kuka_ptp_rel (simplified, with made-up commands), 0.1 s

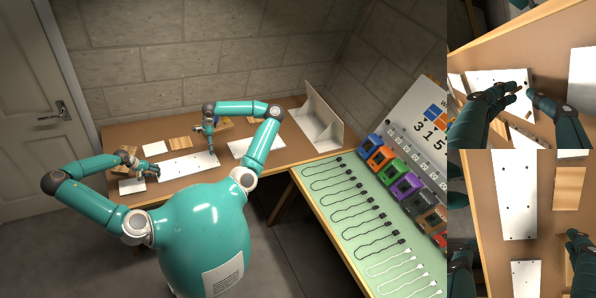R joints 148 84 -116 120 116 -78 63, 412 -246 174, 1 -1 -100, 99 -13 1, 126, tips 0 -81 142, 12 79 144, -12 80 144. L joints 116 67 -104 117 -53 37 119, 410 47 52, -12 -58 -81, 31 75 -58, 14, tips 0 16 146, 12 -15 147, -12 -15 146. Torso joints 429. Base. Camera -363 252 1234, 50 -40 -77, -50 -85 12

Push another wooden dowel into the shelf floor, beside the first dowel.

R: GRIP(125.7)
L: PTP_REL {A1 -0.37, A2 -0.40, A3 -0.01, A4 -0.51, A5 0.31, A6 0.29, A7 -0.21}
L: GRIP(14.3)
